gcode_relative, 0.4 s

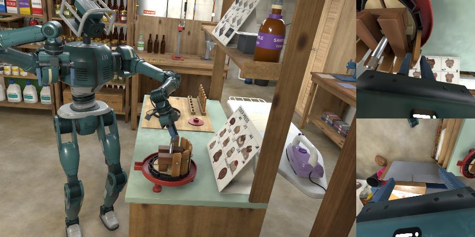R 373 -239 409, 0 0 -100, 26 97 0, 110. L 611 210 177, 31 30 -90, -69 73 1, 24. Base. Camera 1565 -489 798, -73 54 -41, 56 82 9

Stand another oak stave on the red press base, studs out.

T2 G91 G1 X-26.7 Y32.9 Z27.5 A-0.9 B1.3 C5.8 S24.1
